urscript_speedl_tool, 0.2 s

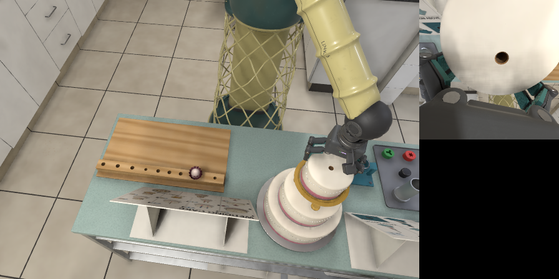R 340 681 357, 4 99 9, -91 0 42, 112. Camera 991, 0 84 54, 100 1 0

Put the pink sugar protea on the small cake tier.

speedl(in_tool([-0.062, 0.001, -0.035, 0.00, 0.00, 0.00]), a=5)
rq_move(0)
